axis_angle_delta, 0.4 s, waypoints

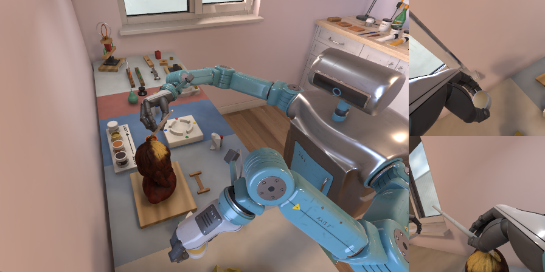R 696 -174 306, 16 88 -45, 95 -1 31, 7, tips 15 34 124, 25 55 126, 7 56 126. L 709 193 288, 1 -11 -99, -99 -12 0, 41, tips 15 -17 124, 23 -73 125, 6 -73 125. Base. Camera 782 387 759, -30 -69 -66, -93 38 2

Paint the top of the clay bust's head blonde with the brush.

right position: 0.0 0.4 -0.2; rotation: -0.81 0.56 0.17 0.2; gripper: 0.0; thumb: 0.3 2.0 -0.7; index: -0.3 -1.1 -0.4; middle: -0.1 -0.9 -0.5
left position: 0.1 0.0 -0.1; rotation: -0.06 0.12 -0.99 0.7; gripper: 2.5; thumb: 0.1 -1.6 -0.3; index: 0.0 0.8 -0.2; middle: 0.0 0.6 -0.2
base: 0.0 0.0 0.0
